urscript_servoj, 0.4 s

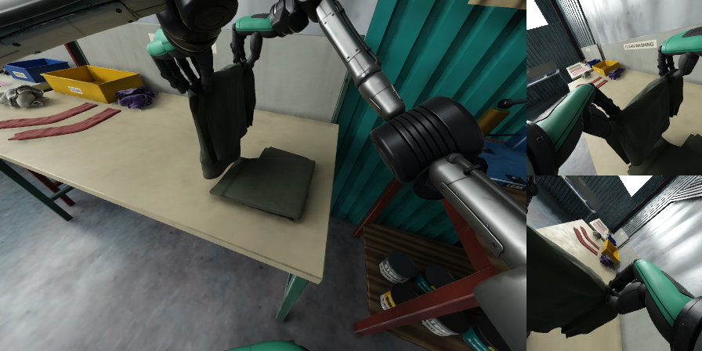R joints 99 13 -41 47 81 -64 -39, 742 -36 1126, 37 28 -89, 44 79 43, 4, tips 18 31 125, 23 50 125, 4 51 126, -13 47 121, -28 88 110. L joints 114 25 -76 106 44 -111 108, 571 46 1127, 48 -8 -88, -71 -62 -33, 4, tips 12 -31 125, 24 -49 125, 6 -51 127, -13 -48 122, -27 -49 109. Torso joints 184. Base. Head -9 32. Camera 177 -14 1233, 72 -13 -68, -15 -99 3
servoj([1.7238, 0.2294, -0.7219, 0.8258, 1.4075, -1.1160, -0.6834]) # right
rq_move(245) # right
set_thumb([0.018, 0.031, 0.125]) # right
set_index([0.023, 0.050, 0.125]) # right
set_middle([0.004, 0.051, 0.126]) # right
set_ring([-0.013, 0.047, 0.121]) # right
set_little([-0.028, 0.088, 0.110]) # right
servoj([1.9938, 0.4367, -1.3215, 1.8425, 0.7657, -1.9299, 1.8864]) # left
rq_move(243) # left
set_thumb([0.012, -0.031, 0.125]) # left
set_index([0.024, -0.049, 0.125]) # left
set_middle([0.006, -0.051, 0.127]) # left
set_ring([-0.013, -0.048, 0.122]) # left
set_little([-0.027, -0.049, 0.109]) # left
set_torso([0.184])
set_base([0.000, 0.000, 0.0000])
set_head([-0.1512, 0.5498])

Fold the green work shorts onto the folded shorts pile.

servoj([1.6746, 0.2681, -0.7250, 0.9179, 1.3979, -1.1079, -0.6458]) # right
rq_move(255) # right
set_thumb([0.017, 0.057, 0.115]) # right
set_index([0.019, 0.035, 0.118]) # right
set_middle([0.005, 0.043, 0.122]) # right
set_ring([-0.013, 0.047, 0.122]) # right
set_little([-0.027, 0.089, 0.110]) # right
servoj([2.0055, 0.4597, -1.3600, 1.8886, 0.7895, -1.9206, 1.9318]) # left
rq_move(255) # left
set_thumb([0.018, -0.061, 0.114]) # left
set_index([0.019, -0.034, 0.119]) # left
set_middle([0.005, -0.040, 0.121]) # left
set_ring([-0.012, -0.048, 0.122]) # left
set_little([-0.028, -0.049, 0.109]) # left
set_base([0.000, 0.000, -0.0002])
